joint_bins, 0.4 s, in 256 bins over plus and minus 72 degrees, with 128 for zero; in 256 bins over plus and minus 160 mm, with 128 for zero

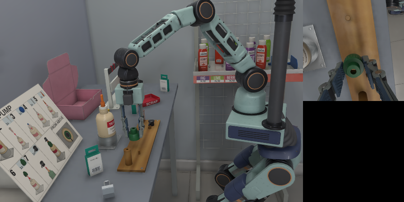R joints -30 33 28 85 -17 66 -49, 392 408 74, 0 0 -100, -95 -33 0, 40. Torso joints 248. Base. Camera -109 1242 574, 42 -83 -37, -90 -42 -7

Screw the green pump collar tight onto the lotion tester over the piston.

128 128 128 128 128 128 128 63 156 128 128 128
